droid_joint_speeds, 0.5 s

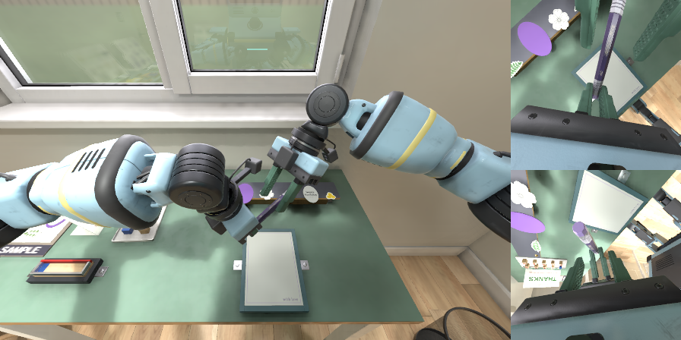R joints 117 27 -75 87 114 -88 117, 500 -40 188, -31 44 -84, -82 -58 1, 45. L joints 116 28 -83 117 74 -78 34, 466 13 131, 22 -31 -92, -82 -57 -1, 13. Torso joints 329. Base. Camera 224 0 499, 77 0 -64, 0 -100 0

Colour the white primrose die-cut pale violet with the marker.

[-0.09, 0.00, -0.03, -0.01, -0.07, 0.06, -0.05, 0.69, 0.00, 0.00, 0.00, 0.00, 0.00, 0.00, 0.00, 1.00, 0.000, 0.000, 0.000, 0.000]
